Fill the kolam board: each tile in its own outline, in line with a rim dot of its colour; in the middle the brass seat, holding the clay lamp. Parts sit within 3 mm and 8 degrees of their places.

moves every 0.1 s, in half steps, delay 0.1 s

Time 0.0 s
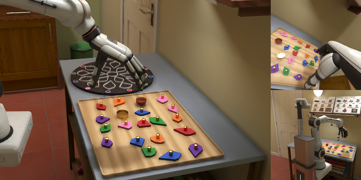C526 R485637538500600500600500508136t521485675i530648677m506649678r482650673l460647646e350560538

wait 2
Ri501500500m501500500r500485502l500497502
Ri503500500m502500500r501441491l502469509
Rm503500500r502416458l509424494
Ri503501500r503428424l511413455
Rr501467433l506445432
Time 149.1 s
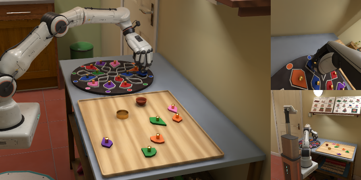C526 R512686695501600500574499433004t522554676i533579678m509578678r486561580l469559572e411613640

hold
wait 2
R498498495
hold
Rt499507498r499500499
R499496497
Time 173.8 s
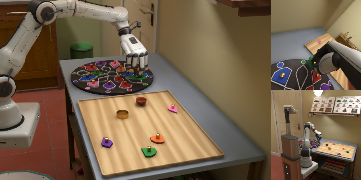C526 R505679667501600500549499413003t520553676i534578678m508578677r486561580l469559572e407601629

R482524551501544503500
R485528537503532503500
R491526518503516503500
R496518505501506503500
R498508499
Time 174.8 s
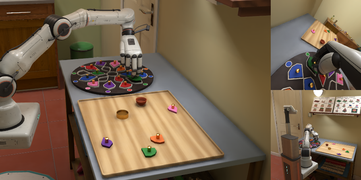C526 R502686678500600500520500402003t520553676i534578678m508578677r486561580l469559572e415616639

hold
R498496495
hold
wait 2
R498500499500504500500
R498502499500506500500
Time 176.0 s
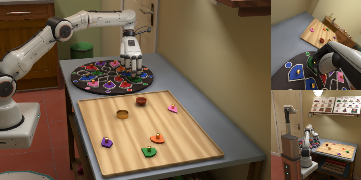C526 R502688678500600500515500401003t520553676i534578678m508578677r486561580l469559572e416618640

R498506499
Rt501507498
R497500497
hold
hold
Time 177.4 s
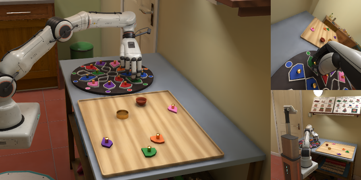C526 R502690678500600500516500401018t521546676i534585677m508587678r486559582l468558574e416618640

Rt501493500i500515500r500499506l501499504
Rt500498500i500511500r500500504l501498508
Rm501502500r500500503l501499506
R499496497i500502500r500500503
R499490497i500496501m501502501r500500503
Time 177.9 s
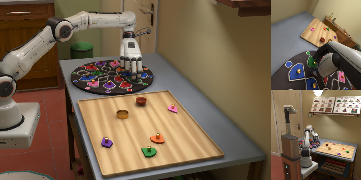C526 R502690678500600500516500401037t521539676i534601677m509594677r486558589l469556583e416618640

R499480497i500493501m500500501r500500503l500500501
R499470497m500499500r500500503
R500464494i500496500
R502468475500502500500
R507476450
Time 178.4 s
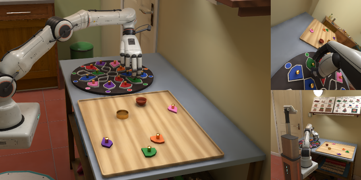C526 R502684677500600500515500401034t521539676i534594678m509594678r486558593l469556584e416616638

R512486417500506500500
R515494391500508500500
R519496375500510500500
R519496375500510500500
R519498375498510499500
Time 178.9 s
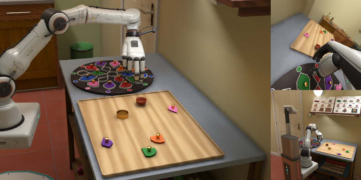C526 R507681651500600501509501400033t521539676i534594678m509594678r486558593l469556584e414603623

R520498371498510499500
R520496371498510499500
R520496371498508499500
R519498375498508499500
R519498373498510499500
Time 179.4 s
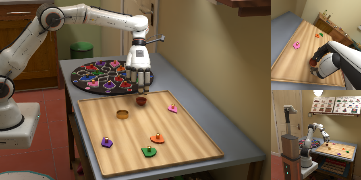C526 R513681616500600501501501400033t521539676i534594678m509594678r486558593l469556584e414596609

R519498375498510499500
R521498376498510499500
R521498374498510499500
R520498371498510499500
R520498371498510499500
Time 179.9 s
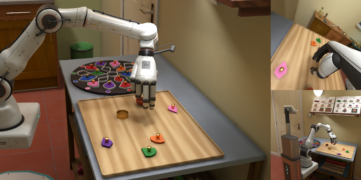C526 R519682582500600501491501400033t521539676i534594678m509594678r486558593l469556584e417596596

R521498376498508499500
R521502380496508499500
R518506383496510499500
R513508409
R509510439499504497500
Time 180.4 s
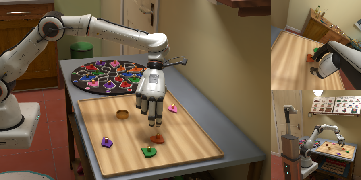C526 R524683549499600501483501401033t521539676i534594678m509594678r486558593l469556584e423601585

R504510470
R501508490
hold
hold
hold
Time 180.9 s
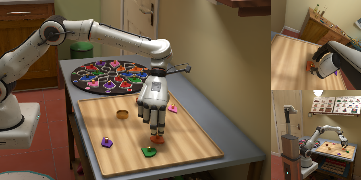C526 R525685543500600500482501402033t521539676i534594678m509594678r486558593l469556584e424603584

hold
hold
R499498502
hold
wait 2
R499506502t500504500i500495500m500495500
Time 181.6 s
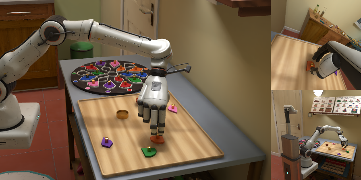C526 R525685544500600500482500402033t521539676i534594678m509594678r486558593l469556584e424603584

R499514504
R499522504t500504500i500494500m500495500
R499522502t500504500i500494500m500495500
R500520500t500504500i500494500m500495500
R500514500t500504500i500494500m500495500
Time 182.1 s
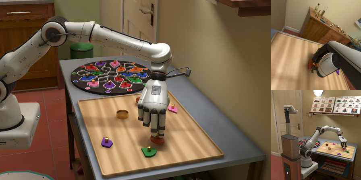C526 R526690544500600500482500402019t521545676i534585678m509586678r486558593l469556584e425604584

R498506499t500504500i500494500m500495500
Rt500504500i500494500m500495500
Rt500504500i500494500m500495500
Rt500504500i500494499m500495500
Rt500499500m500494500
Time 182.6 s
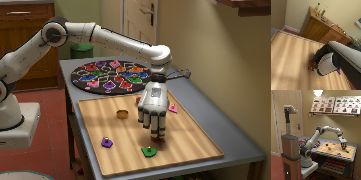C526 R526691544500600500482500402007t522550677i534577679m509579678r486558593l469556584e426604584

Rt500504499i499498499m499498499l501500500
Rt501509497i499497499m499498498r500500497l501500498
Rt501515495i498496498m499497497r500500496l501501496
Rt501513496i499495498m500495497r500500496
Ri499494498m500494497r500500496l501501496
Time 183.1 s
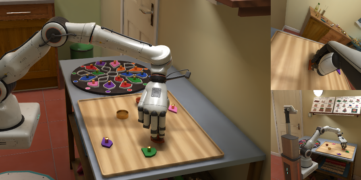C526 R526691544500600500482500402004t522552676i534576678m509579678r486558590l470556581e426604584

Rt501510497r500500496l501501497
R498486499t501509498r500500496l501501497
R497472501t500508498i498496499m500495498r499501496l500501497
R499458504r499501496l500501497
R498450512500496500500t501508498r499501496l500501497
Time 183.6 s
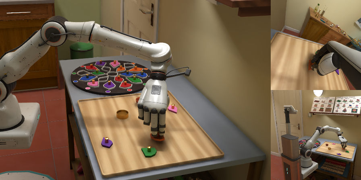C526 R526686545501600500482500402004t521551676i534575678m509579678r486558584l470558576e425603584

R492454535499484502500m499496498r500501496l500501497
R487466561499470502500t501507498l500501497
R483482590500458500500r500502498
R480492610500448500500
R477496619500444500500i500496498r499502499
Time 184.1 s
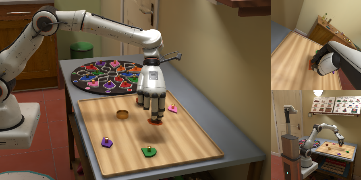C526 R523679564499600500514500401004t521551676i533575678m508578678r486560580l469559572e412592591

R476498621501444498500t500507498
R479498620501444498500
R479498620502442501500i499497499
R478498624502442501500
R476498623503442499500
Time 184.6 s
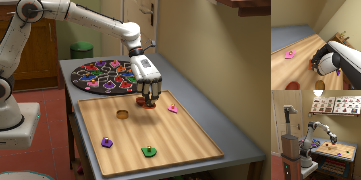C526 R517679597499600498563499422004t521551676i534575678m508578678r485561579l469560572e397583597

R476498621504442499500
R478496622504442499500
R478496622503442499500
R478498622502440501500
R478498622504440501500
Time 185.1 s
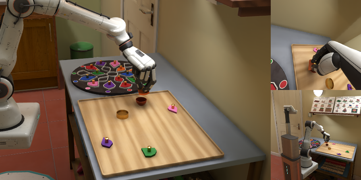C526 R511679630500600498594499467004t521551676i534575678m508578678r485561579l469560572e388580600

R479498620504442499500
R479496620504444499500
R479496620504442501500
R478498622504442501500
R481498620504442499500
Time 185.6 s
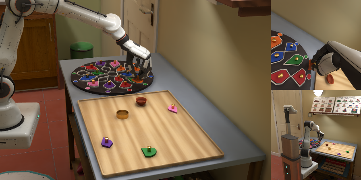C526 R504679667500600498597501526004t521551676i534575678m508578678r485561579l469560572e389581604

R480498622504442499500
R479496620504442499500
R478496622506442502500
R479496620506442502500
R481498619506442502500
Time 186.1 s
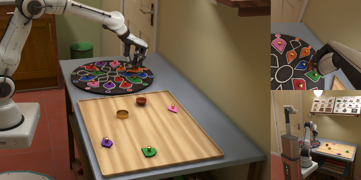C526 R499679696500600498573502569004t521551676i534575678m508578678r485561579l469560572e397587614

R481498620506442502500
R480504618504444501500
R480510610504448499500
R485518586506458500500
R490522558506472502500
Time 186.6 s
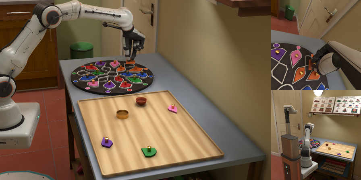C526 R494682727501600498531502595004t521551676i534575678m508578678r485561579l469560572e410602629

R496518528506486502500
R499514510504496501500
hold
R499502497
hold
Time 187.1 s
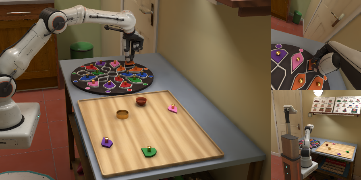C526 R494686731500600499525501597004t521551676i534575678m508578678r485561579l469560572e412606631

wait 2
R499496497
R499496496
R499494496
hold
R499496497
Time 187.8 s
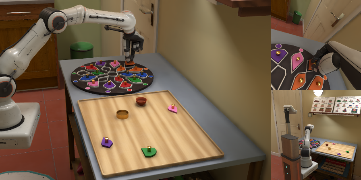C526 R494685730500600500525500597004t521551676i534575678m508578678r485561579l469560572e412606631

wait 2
R497500497500498500500
R495502496
R497504497
R497506497
R497510497
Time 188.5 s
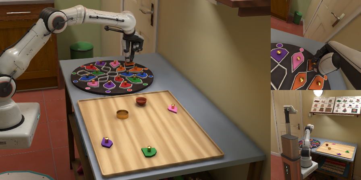C526 R493687730500600500524500597004t521551676i534575678m508578678r485561579l469560572e412606631

R499512497
R499510497
R499508497
hold
hold
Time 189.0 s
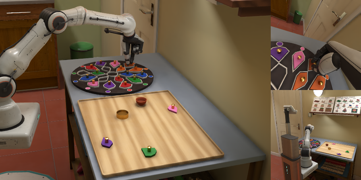C526 R493690730500600500524500597005t521551677i534575678m508579678r485561579l469560572e412606631

Rt500505498m500497499
Rt500502500i500499500m500499500
Rt500499500i500501500m500501500
Rt500499500i500502500m500501500
Rt500498500i500502500m500502500
Rt500498500i500503500m500503500
Rt500494500i500509500m500506500r500499502l500499502
Rt500487500i500517500m500511500
Rt501485500m500511500r500497509l501497507
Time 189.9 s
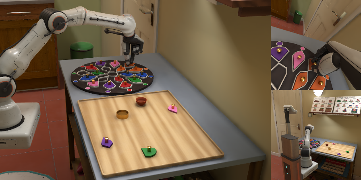C526 R493690730500600500524500597015t521546676i534582678m508584678r485560580l468559573e412607631

Rt500491500r500498506l501498504
Rt500499500l501498508
Rt500504500r500500503l501499506
R498496499l501499506
R496490499r500500503
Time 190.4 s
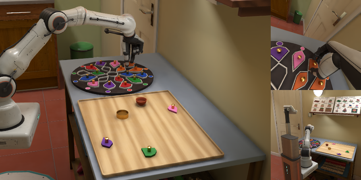C526 R493690730500600500524500597035t521538676i534594678m508593678r486558589l469556583e412607631

R497480497r500500503
R499470497r500500503
R500466494r500500503
R507470475500506500500
R519476454500516500500
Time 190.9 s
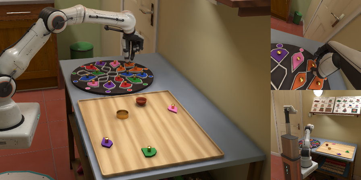C526 R494684729500600500525500597033t522539676i534594678m508594678r486558593l470555585e411604629

R531486424500524500500
R539494401500532500500
R545496384500536500500
R546496383500538500500
R548498381498538499500
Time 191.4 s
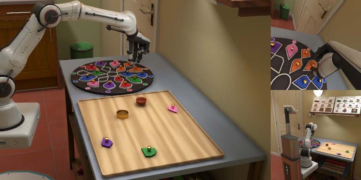C526 R504682705500600501550500586033t521539676i534594678m508594678r486558594l470555585e407594617

R548498383498538499500
R546498383498538499500
R547498379498538499500
R547498385496538499500
R547498385496538499500
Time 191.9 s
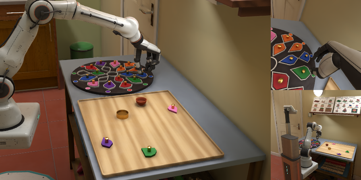C526 R517682673500600502578499563033t521539676i534594678m508594678r486558594l470555585e404589606

R548498381498538499500
R548498383498538499500
R549498379496538499500
R548498383496538499500
R548498381496538499500
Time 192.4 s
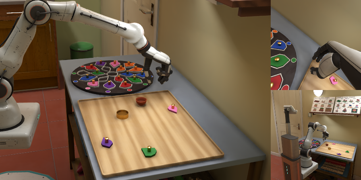C526 R531682641500600501595500531033t521539676i534594678m508594678r486558594l470555585e405588599

R548498381498538499500
R546500387498538499500
R544504393496536499500
R534508416496526499500
R523510442496518499500
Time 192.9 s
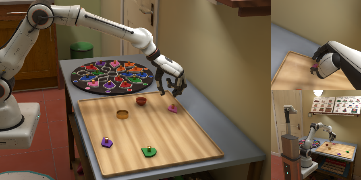C526 R543682611500600501600500497033t521539676i534594678m508594678r486558594l470555585e411591594

R513510470496510499500
R503506491498504499500
R501502498
hold
hold
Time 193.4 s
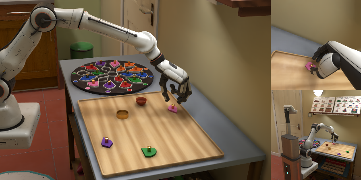C526 R546685605500600500599500490033t521539676i534594678m508594678r486558594l470555585e413593593

hold
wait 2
R497500501
hold
R497498501
hold
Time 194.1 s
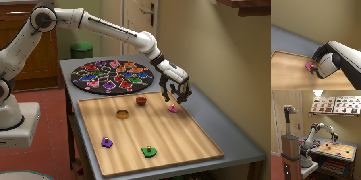C526 R546685606500600500600500490033t521539676i534594678m508594678r486558594l470555585e413593593

hold
R498506499t500502500i500497500m500498500
R496514499t500504500i500495500m500495500
R496522499
R496524499t500504500i500495500m501495500
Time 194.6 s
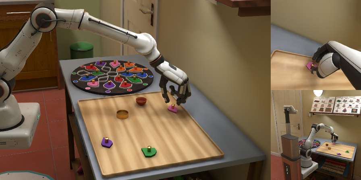C526 R545688606500600500600500490026t522542676i534590678m508589678r486558594l470555585e413593593

R496522499t500503500i500495500m501495500
R498516499t500503500i500495500m500495500
Rt500503500i500495500m500495500
R498502499t500504500i500495500m500495500
Ri499495500m500495500
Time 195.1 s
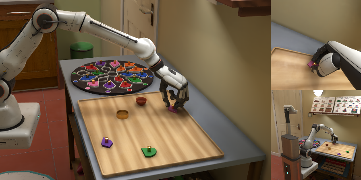C526 R545692606500600500600500490014t522547676i534582678m509582678r486558594l470555585e414594593

Rt499504500i499494500m500495500
Rt499504500i500494500m500495500
Rt500499500i500494500m500499500
Rt500503499i500499499m500498499
Rt501508497i499498498m499496497r500500497l501501497
